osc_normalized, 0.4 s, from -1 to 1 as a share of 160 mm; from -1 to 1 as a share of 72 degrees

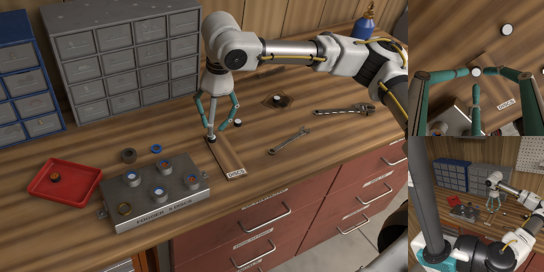R 592 -113 54, 0 0 -100, -97 -25 -1, 32, tips 0 -23 199, 19 11 199, -20 11 200. Camera 64 313 725, 56 -42 -72, -57 -82 4

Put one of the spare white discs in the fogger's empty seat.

[-0.002, 0.005, -0.137, 0.000, 0.000, 0.000, 0.63, 0.000, 0.000, 0.000, 0.000, 0.000, 0.000, 0.000, 0.000, 0.000]
